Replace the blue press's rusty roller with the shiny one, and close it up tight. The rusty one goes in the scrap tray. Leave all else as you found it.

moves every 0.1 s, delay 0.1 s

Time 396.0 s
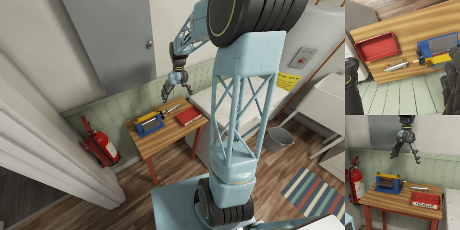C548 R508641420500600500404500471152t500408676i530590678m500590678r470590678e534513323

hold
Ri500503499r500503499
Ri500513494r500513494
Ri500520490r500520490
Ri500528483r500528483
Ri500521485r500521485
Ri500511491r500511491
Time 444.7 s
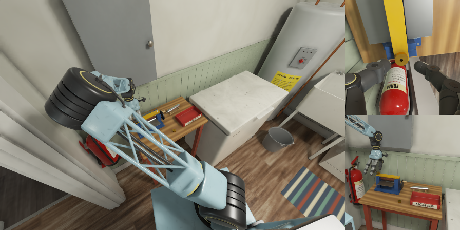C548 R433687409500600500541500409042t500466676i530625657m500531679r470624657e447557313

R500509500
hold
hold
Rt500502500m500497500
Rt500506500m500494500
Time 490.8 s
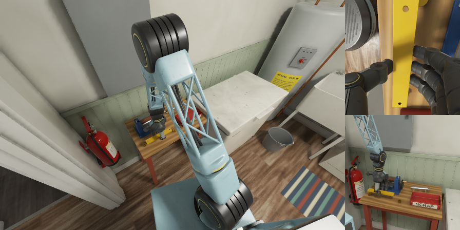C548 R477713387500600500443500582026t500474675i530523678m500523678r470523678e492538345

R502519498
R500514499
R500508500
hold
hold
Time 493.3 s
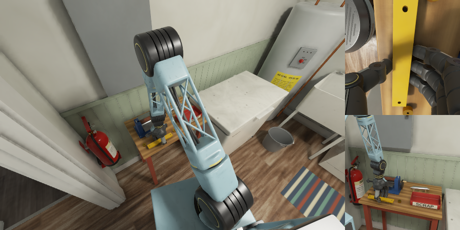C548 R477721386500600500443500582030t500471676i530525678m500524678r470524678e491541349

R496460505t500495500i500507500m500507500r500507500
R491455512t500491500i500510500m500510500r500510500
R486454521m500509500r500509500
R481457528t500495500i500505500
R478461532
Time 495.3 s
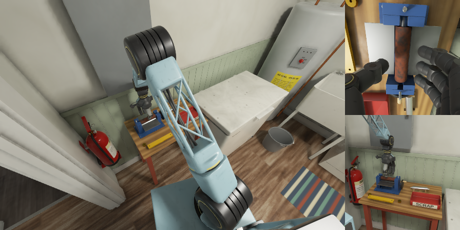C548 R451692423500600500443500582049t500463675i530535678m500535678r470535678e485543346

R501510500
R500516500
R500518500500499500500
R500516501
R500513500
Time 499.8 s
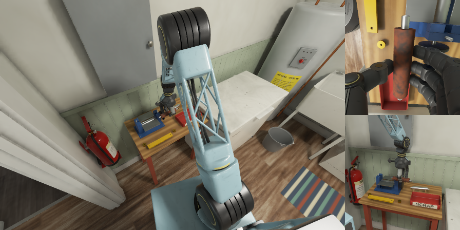C548 R498689426500600500441499581025t500474675i530523677m500522677r470522678e510533349

R548508518
R547507522500499500500
R545508526
R543508529
R540511529
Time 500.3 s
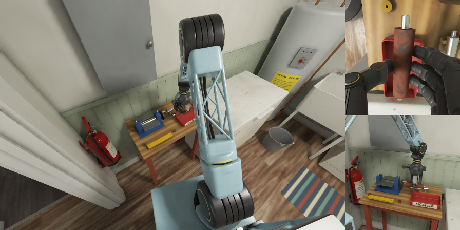C548 R523696439500600500441500580025t500474675i530523677m500522677r470522678e523540361

R536515526
R527523519
R517527512
R507524505
R502516502e497512509
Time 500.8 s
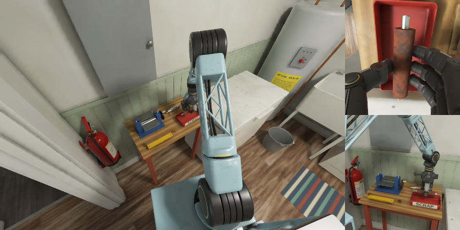C548 R536709448500600500441500581025t500474675i530523677m500522677r470522678e530551372

R500506500501499499500
R499500499
R499496499500500500500
hold
hold
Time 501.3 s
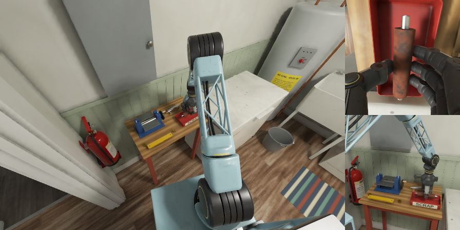C548 R536711448500600500440500580025t500474675i530523677m500522677r470522678e528553373

R500498499
R500500499
R500502499
R500502499
R500502500
R500502500
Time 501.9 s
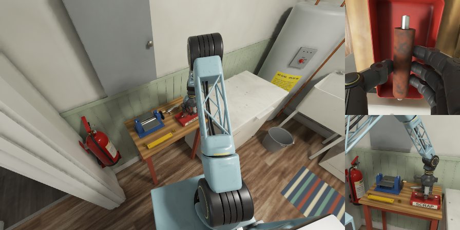C548 R536713448500600500440500580025t500474675i530523677m500522677r470522678e529554374

R500503500
R500502499
R500502499
R500502500
R500503500
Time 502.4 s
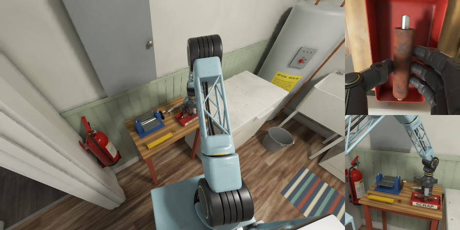C548 R536716448500600500440500580025t500474675i530523677m500522677r470522678e529556376

R500502500
R500502500
R500502500
R500502499
R500502499
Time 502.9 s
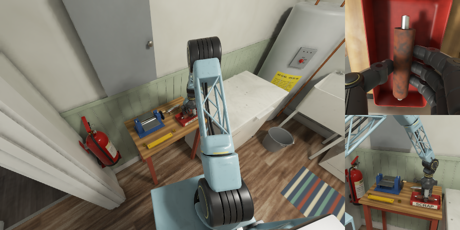C548 R536719448500600500440500580025t500474675i530523677m500522677r470522678e529558377

R500502500
R500502500
R500502500
R500502500
R499502500
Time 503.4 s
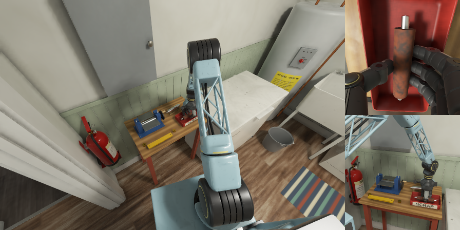C548 R536722448500600500440500580025t500474675i530523677m500522677r470522678e529560378

R500502499
R500502499
R500502500
R500502500
R500497499
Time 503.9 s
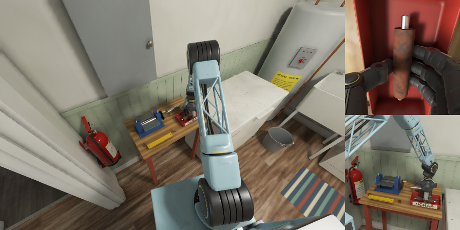C548 R536724448500600500440500580025t500474675i530523677m500522677r470522678e529561379

hold
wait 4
R500500500t500522492i500488496m500487496r500486495
Rt500508498i500496499m500496499r500495499
R500499500t500499500i500501500m500501500r500501500
R500498500
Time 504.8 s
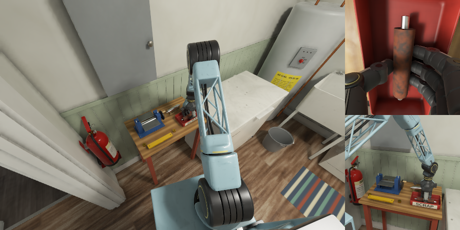C548 R536724448500600500440500580026t500474675i530523678m500523678r470523678e529561379

R500493500t500499499
R499486500t500501499i500499499m500499499r500499499
R494478503t500501499i500500499m500500499r500500499
R487475508500499500500t500497500i500505500m500505500r500504500
R475481517500498500500t500491501i500510501m500510501r500511501
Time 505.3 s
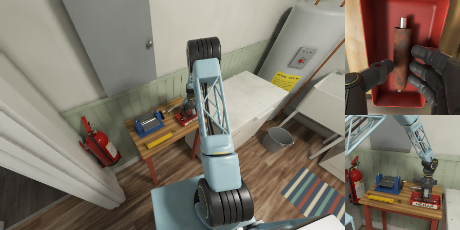C548 R533715450500600500440500580029t500472675i530525677m500524677r470524678e527557376

R465487524500497500500m500509501r500510500
R460491527500497500500t500494501r500507500
R459491527500497500500i500503500m500503500
R460492526500497500500
R463492525
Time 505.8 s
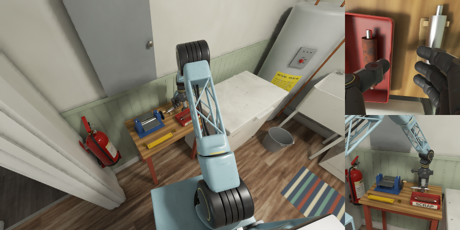C548 R512710464500600500435500576046t500464676i530534678m500533678r470534678e517562378

R469497520500498500500
R477501515
R487508509
R496511504
R500509500
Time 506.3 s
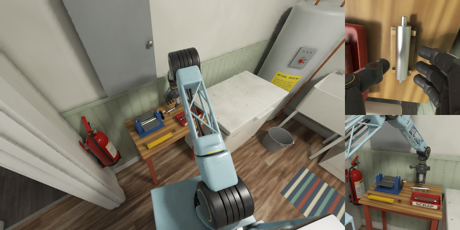C548 R502712471501600499434501575046t500464676i530534678m500534678r470534678e512570381

R500502500
hold
hold
hold
R500502499500499500500
R500504499
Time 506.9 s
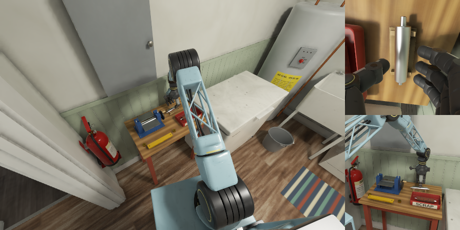C548 R501712471500600500434500575046t500464676i530534678m500534678r470534678e512570381

R500505499
R500505500
R500505500
R501505500
R501505500
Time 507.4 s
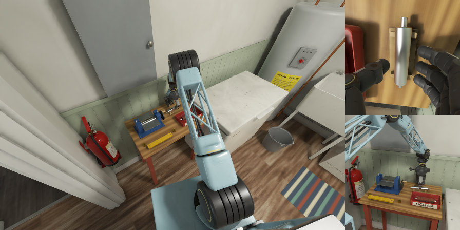C548 R501715471500600500433500575046t500464676i530534678m500534678r470534678e512572382

R500506500
R500506500
R500505500
R500504500
R500505500
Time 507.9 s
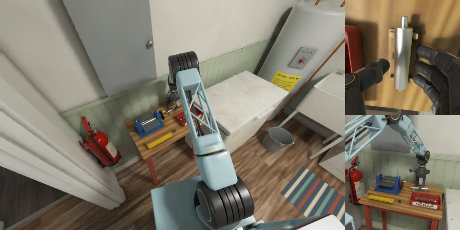C548 R501718471500600500433500575046t500464676i530534678m500534678r470534678e512574383

R500505500
R500505499
R500505499
R500506500
R500505500
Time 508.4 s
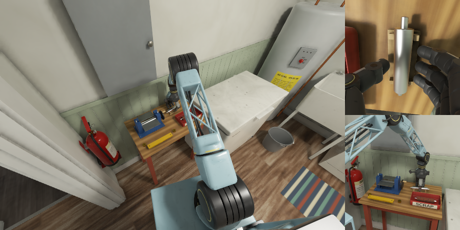C548 R501721470500600500433500575046t500464676i530534678m500534678r470534678e511576384

R501505500
hold
R500501500
hold
hold
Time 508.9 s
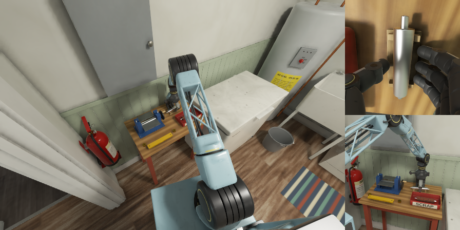C548 R501723470500600500433500575046t500464676i530534678m500534678r470534678e511576384

Rt500501500i500499500m500498500r500498500
Rt500505500i500495500m500495500r500495500
hold
Rt500505500i500495500m500495500r500495500
Rt500505500i500495500m500495500r500495500
Rt500504500i500496500m500495500r500495500
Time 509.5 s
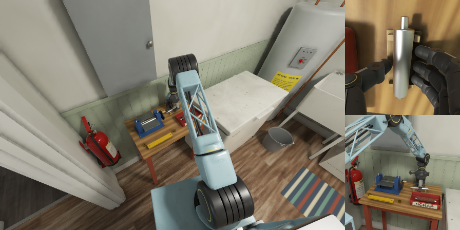C548 R501723470500600500433500575036t500469676i530529678m500528678r470528678e511576384

Rt500504500i500496500m500495500r500495500
Rt500499500i500496500m500495500r500495500
Rt500499500i500496500m500495500r500495500
Ri500495500m500501500r500501500
Rt500506498i500498499m500497499r500497499
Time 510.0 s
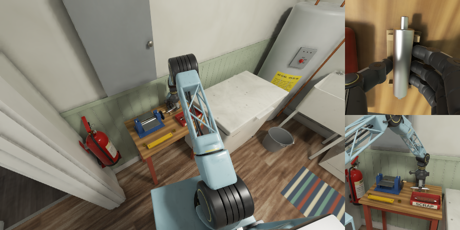C548 R501723471500600500433500575030t500470676i530523678m500524678r470523678e511576384

Rt500519494i500493498m500491497r500491497
Rt500530488i500487495m500484495r500484495
Rt500532486i500484494m500482494r500482494
Ri500483494m500481493r500482493
hold
Ri500483494
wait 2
R500492500e498495497
R500484500e498489494
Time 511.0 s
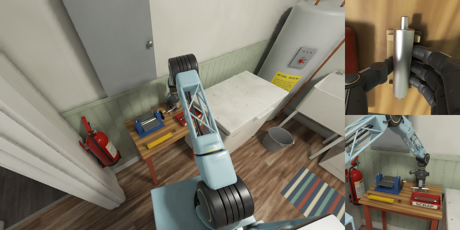C548 R502722470500600500433501575025t500474675i530522678m500522678r470522678e511576384

R500470500e500481490
R500457499e501475487
R500448500e502471484
R499445498e502470483
R497446492e501468480
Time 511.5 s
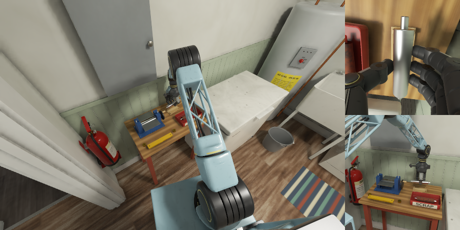C548 R501701470500600500433500575025t500474675i530523678m500522678r470522678e512563377

R493450484e499466477
R487460472500501500500e494465473
R482472462500502500500
R479484456500502500500
R477491454499502500500
